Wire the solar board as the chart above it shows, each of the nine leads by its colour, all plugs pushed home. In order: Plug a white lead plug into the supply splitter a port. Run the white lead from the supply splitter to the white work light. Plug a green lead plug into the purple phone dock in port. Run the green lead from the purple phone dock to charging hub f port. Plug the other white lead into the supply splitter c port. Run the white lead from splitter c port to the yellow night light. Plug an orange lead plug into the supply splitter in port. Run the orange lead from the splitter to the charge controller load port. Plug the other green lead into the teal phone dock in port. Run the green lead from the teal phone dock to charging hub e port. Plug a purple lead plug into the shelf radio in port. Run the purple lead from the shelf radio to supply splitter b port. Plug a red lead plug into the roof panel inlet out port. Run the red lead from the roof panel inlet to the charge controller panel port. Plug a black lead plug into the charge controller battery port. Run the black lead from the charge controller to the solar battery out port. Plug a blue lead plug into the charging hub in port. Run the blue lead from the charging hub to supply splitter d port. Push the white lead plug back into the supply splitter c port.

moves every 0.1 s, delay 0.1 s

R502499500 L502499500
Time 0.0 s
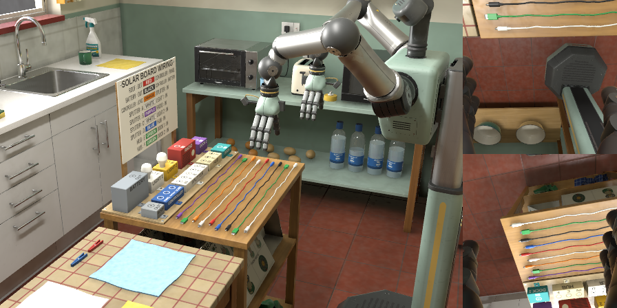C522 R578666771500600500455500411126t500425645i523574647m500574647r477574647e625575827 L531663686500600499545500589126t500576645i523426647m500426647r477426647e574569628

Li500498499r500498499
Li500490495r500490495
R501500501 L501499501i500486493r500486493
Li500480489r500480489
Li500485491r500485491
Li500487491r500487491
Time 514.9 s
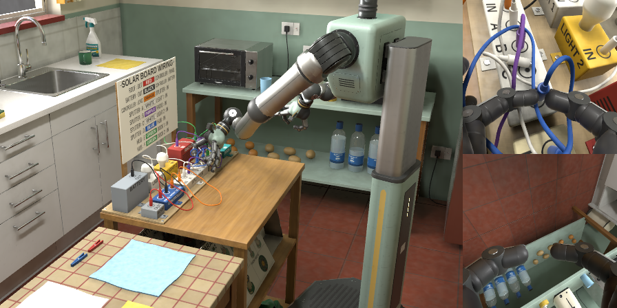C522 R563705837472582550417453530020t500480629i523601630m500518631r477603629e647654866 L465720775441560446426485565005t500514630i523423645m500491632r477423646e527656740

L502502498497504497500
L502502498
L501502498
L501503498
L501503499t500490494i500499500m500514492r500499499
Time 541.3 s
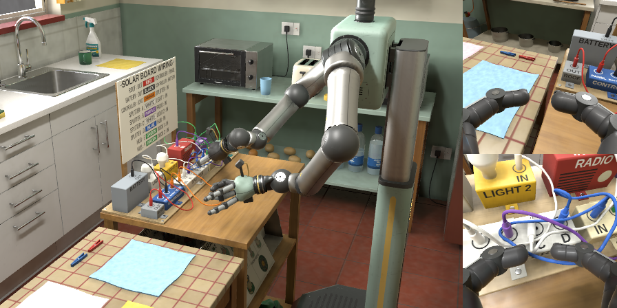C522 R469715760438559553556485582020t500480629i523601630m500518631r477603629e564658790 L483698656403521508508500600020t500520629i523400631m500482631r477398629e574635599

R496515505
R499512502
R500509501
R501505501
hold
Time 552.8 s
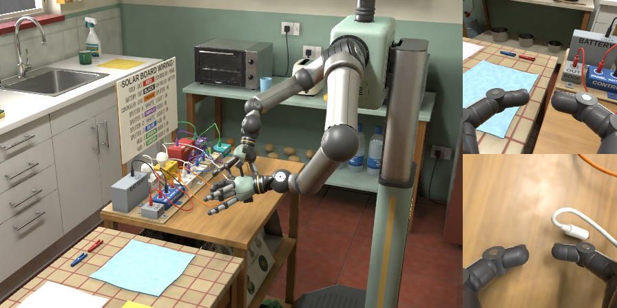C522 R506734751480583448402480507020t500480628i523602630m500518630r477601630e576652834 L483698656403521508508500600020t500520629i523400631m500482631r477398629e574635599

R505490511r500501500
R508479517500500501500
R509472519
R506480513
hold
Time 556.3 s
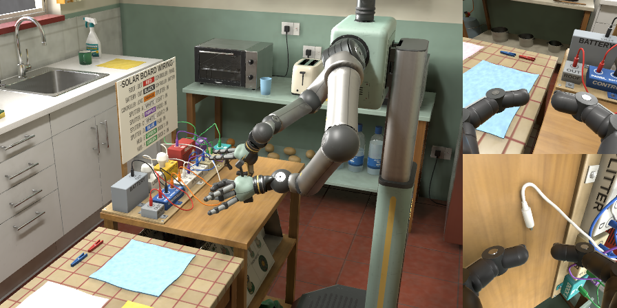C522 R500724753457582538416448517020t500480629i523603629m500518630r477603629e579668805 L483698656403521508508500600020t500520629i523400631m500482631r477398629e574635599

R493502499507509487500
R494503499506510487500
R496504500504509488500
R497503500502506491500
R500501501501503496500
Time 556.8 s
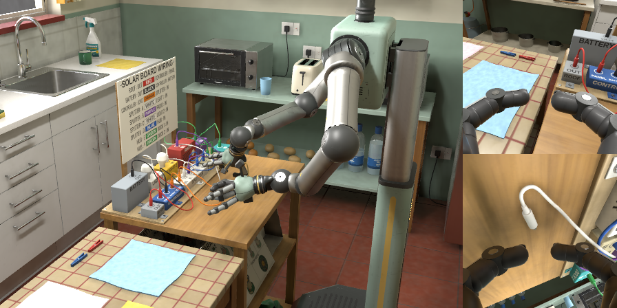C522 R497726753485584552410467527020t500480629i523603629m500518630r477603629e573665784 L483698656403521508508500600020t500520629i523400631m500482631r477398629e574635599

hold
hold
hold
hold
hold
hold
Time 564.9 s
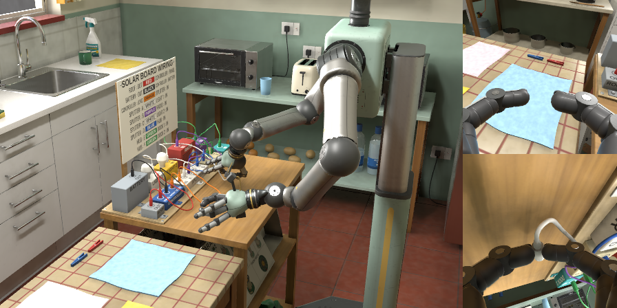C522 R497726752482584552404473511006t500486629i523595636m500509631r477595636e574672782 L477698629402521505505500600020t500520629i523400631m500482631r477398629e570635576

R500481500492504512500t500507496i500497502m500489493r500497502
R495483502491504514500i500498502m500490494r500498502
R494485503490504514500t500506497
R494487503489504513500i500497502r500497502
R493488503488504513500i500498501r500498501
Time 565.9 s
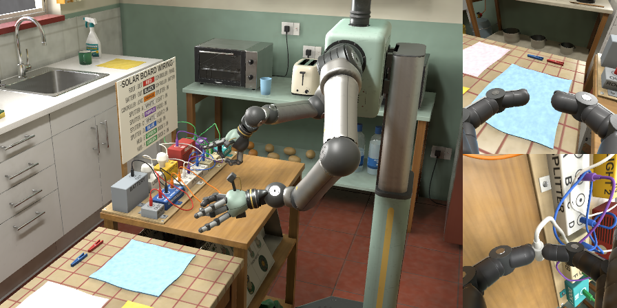C522 R491711753449583522427444541006t500486629i523584643m500509631r477584643e587672800 L477698629402521505505500600020t500520629i523400631m500482631r477398629e570635576

R490491506486503511500
R490492506485503510500t500507496m500489494
R490493506485503510500m500490494e521507496
R489493506485503510500t500506497m500491495
R488493508485502509500
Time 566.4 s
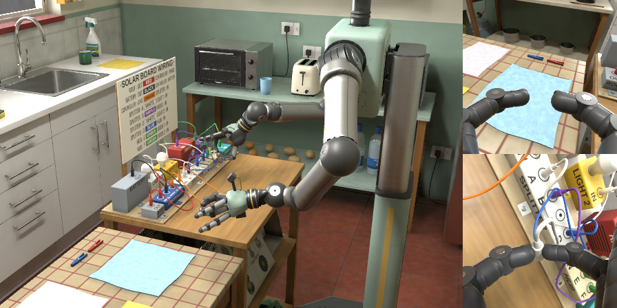C522 R484707755434575504441446560006t500486629i523584643m500509631r477584643e598675800 L477698629402521505505500600020t500520629i523400631m500482631r477398629e570635576

R488495508485502508500t500507496m500490494
R488495509485502508500t500506497m500491495
R487495509484502507500
R487496509483501506500
R486497509483500506500
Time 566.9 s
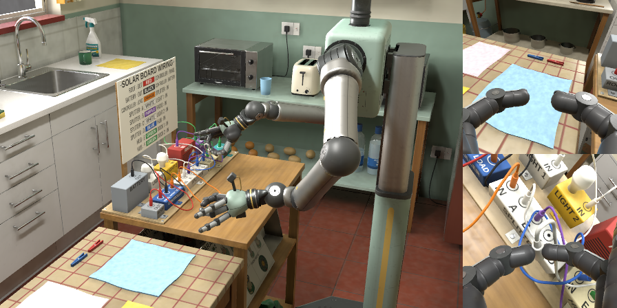C522 R476704759424564485450459577005t500486629i523584643m500509631r477584643e606679792 L477698629402521505505500600020t500520629i523400631m500482631r477398629e570635576

R485498510483500505500
R484499511482501504500
R483499510482500503500t500506496
R482500511482500502500
R482501512484500501500
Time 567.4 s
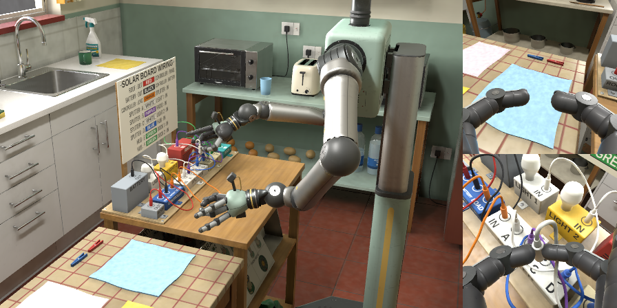C522 R467703764420550466453483587005t500486629i523584643m500509631r477584643e602679789 L477698629402521505505500600020t500520629i523400631m500482631r477398629e570635576

R484502511486500501500
R488502508490500500500
R495501504495500500500
hold
hold
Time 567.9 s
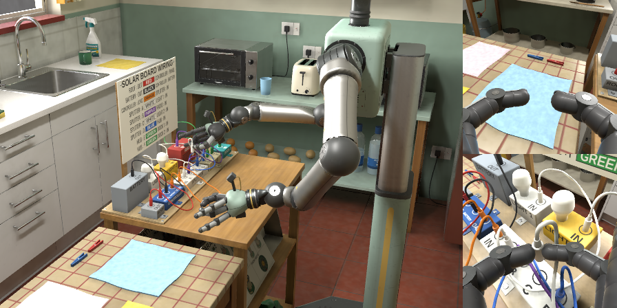C522 R460704767420542457453500588005t500486629i523584643m500510631r477584643e593677790 L477698629402521505505500600020t500520629i523400631m500482631r477398629e570635576

hold
hold
R499505500501498499500t500507496m500489494
R499511498502496498500m500488493
R500513498
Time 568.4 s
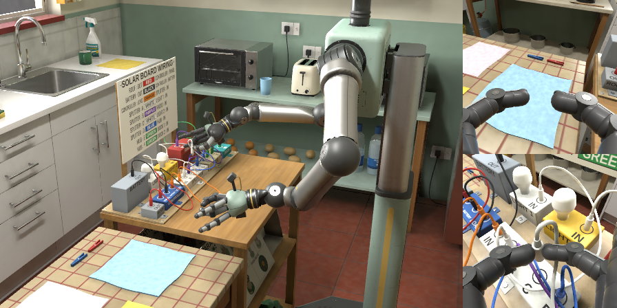C522 R459706767421543456451499587005t500486629i523584643m500509631r477584643e592677790 L477698629402521505505500600020t500520629i523400631m500482631r477398629e570635576

R503512498
R507513498
R509512498
R507511499
R504511500
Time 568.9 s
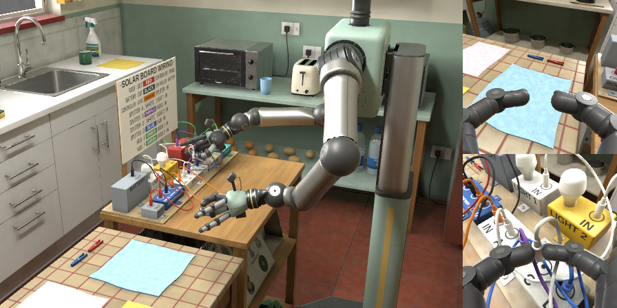C522 R462713766422544456450499587005t500486629i523584643m500509631r477584643e593677790 L477698629402521505505500600020t500520629i523400631m500482631r477398629e570635576

R502511501t500509494m500486491
R501510501t500511494m500484490
R499508503t500512492m500482488
R498507505499500499500t500514491m500480486
R499505504t500515490m500477484
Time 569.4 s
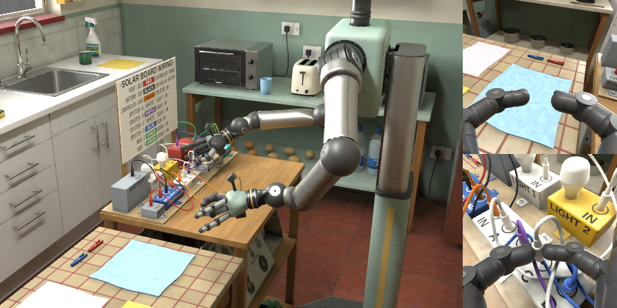C522 R461717766422544456450498587005t500486629i523584643m500509631r477584643e592677789 L477698629402521505505500600020t500520629i523400631m500482631r477398629e570635576

Rt500516489m500477483
hold
Rm500476483
R502501502 L501499502
R502497502t500515490m500477484 L498498509503502496500
R502492502 L495497518505505491500
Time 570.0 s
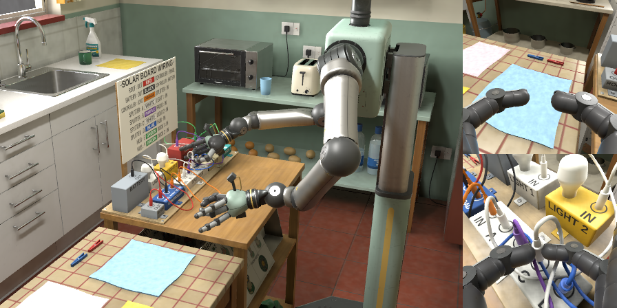C522 R460718766422545456450499587005t500486630i523584643m500509631r477584643e591677789 L477698629402521505505500600020t500520629i523400631m500482631r477398629e570635576

R501487502 L493496530506505488500
R501482502m500478484 L493497542507504486500
R501480501t500514491m500480486 L494497550506502485500
R502481500t500510494i500504498m500486491r500504498e500498506 L496499551503500486500
R502481500t500508495m500489493 L498501552502500487500
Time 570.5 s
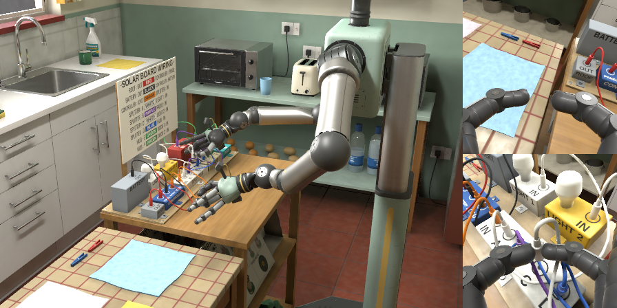C522 R461712767422545456450500587005t500486630i523584643m500509631r477584643e592677790 L473698645409538514510488599020t500520629i523400631m500482631r477398629e563632576

R502481501 L499501553501500487500
R504484504499501500500 L499501554500499488500e489543533
R507489508498502500500 L500502553500499489500e486543539
R511493511497503500500 L501502554499500489500e484542544
R512494513497503500500 L502502554499500489500e481536547
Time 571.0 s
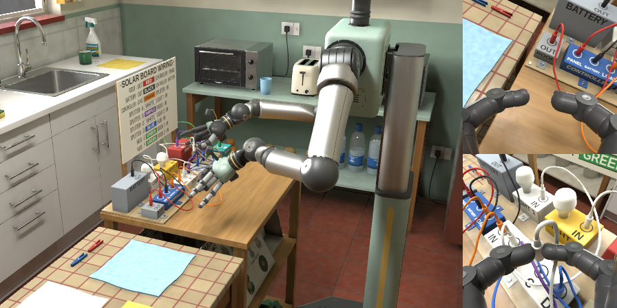C522 R462702768422544456451501587005t500486630i523588641m500509631r477588641e594677792 L472700676421560513504484599020t500520629i523400631m500482631r477398629e559654592

R512494514498503500500 L502502555499501490500
R511495514499502500500 L503503553499501492500
R510497514499502501500 L504503552499501493500
R510496514500502502500 L503503552498501494500
R510496515 L504504551498501495500
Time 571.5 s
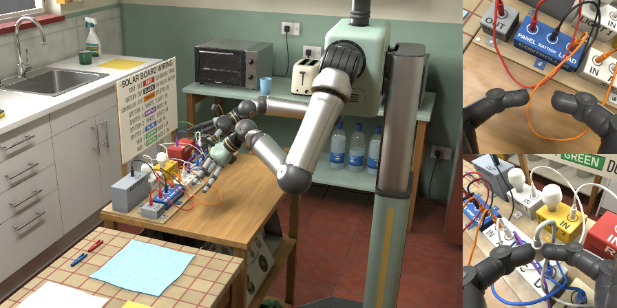C522 R468700776420543459456504590005t500486630i523588641m500509631r477588641e600678794 L472702705433573512502485599020t500520629i523400631m500482631r477398629e545668617

R510495515501501501500 L505504553497501496500
R509496515501502502500 L506504553496501498500
R509497515 L505504552496500501500
R509496515500502501500 L506505552494499503500
R509496515501502501500 L507505549491498504500
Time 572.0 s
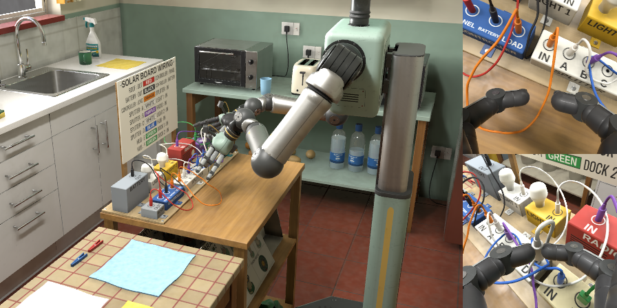C522 R472698784417541462458502591005t500486630i523588641m500509631r477587641e606677797 L474705733436577508502492600020t500520629i523400631m500482631r477398629e527666644

R509497515501502501500 L508504542490496506500
R508497515 L507503534489494508500
R506497511500502501500 L505502523490494507500
R505499507 L504501514493496505500
R503499502
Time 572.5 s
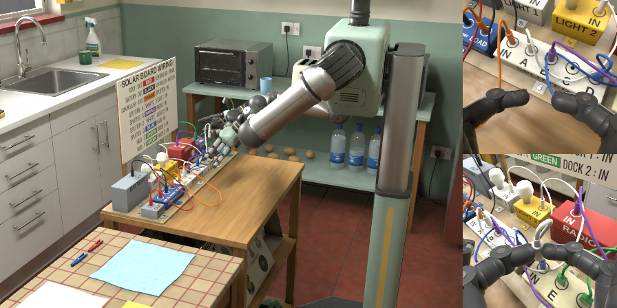C522 R476697793415540465462501592005t500486630i523588641m500509631r477587641e610677800 L477708755428568487493511599020t500520629i523400631m500482631r477398629e519655677

L501499499
hold
L501499499500500500500
hold
L500500500
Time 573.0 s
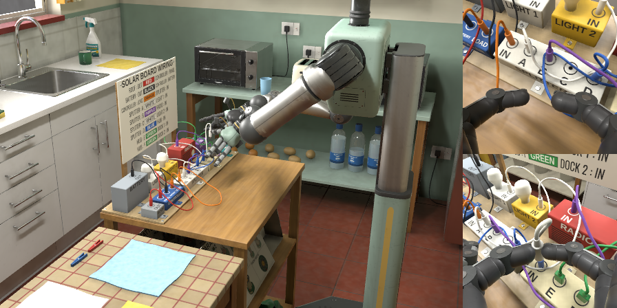C522 R477697794415540465462500593005t500486630i523588641m500509631r477587641e611677800 L477708756427566484492514599020t500520629i523400631m500482631r477398629e519654680

L493507498500498500500
L486515497500497500500
L483519497501497500500
L483520497501497500500
L487519497500498500500
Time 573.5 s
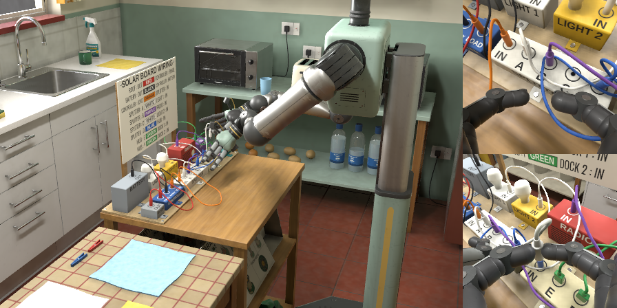C522 R477697794415540465462500593005t500486630i523588641m500509631r477587641e611677800 L472714756428566482488514598020t500520629i523400631m500482631r477398629e523657682

L492517497
L496513497
L499509498
L501504499
hold
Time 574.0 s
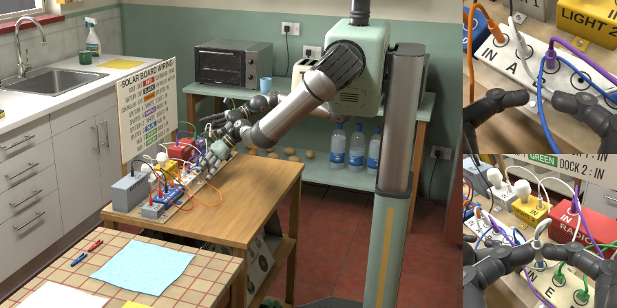C522 R477697794415540465462500593005t500486630i523588641m500509631r477587641e611677800 L467723755428566480486514598020t500520629i523400631m500482631r477398629e528660685

hold
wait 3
L500499498
L499499497
L500499497
hold
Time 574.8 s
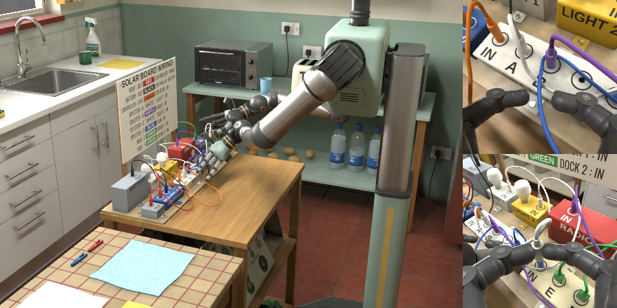C522 R477697794415540465462500593005t500486630i523588641m500509631r477587641e611677800 L467723755428566480486514598020t500520629i523400631m500482631r477398629e529660685

hold
hold
L501498499
L501497499t500498500i500498498m500502500
Lt500495500m500505500
Lm500505500
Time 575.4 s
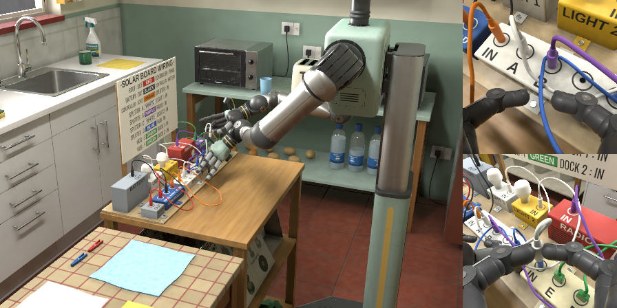C522 R477697794415540465462500593005t500486630i523588641m500509631r477587641e611677800 L467723754428566480486514598019t500519629i523400632m500483631r477398629e528660684

Lt500496500m500505500
Lt500497500i500497497m500505500
Lt500497500m500505500
Lt500497500m500505500
Lt500496500m500505500
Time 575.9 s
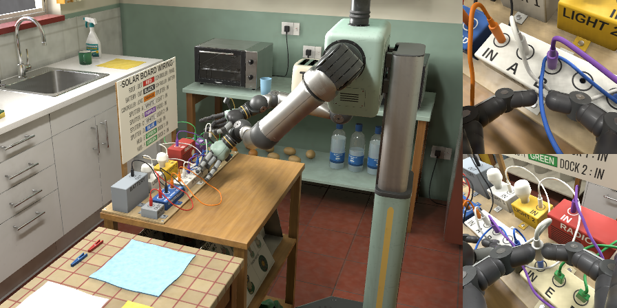C522 R477697794415540465462500593005t500486630i523588641m500509631r477587641e611677800 L467723754428566480486514598006t500514629i523401632m500491631r477398629e528660684

Lt500496500m500505500
Lt500496500m500505500
Lt500495500m500506500
Lt500495499m500506499
Lt500496497i500497497m500507495r500501501
Lt500491494i500499499m500515490r500503503
Lt500486490i500503502m500521484r500506505
Lt500486490i500505504m500522483r500506505
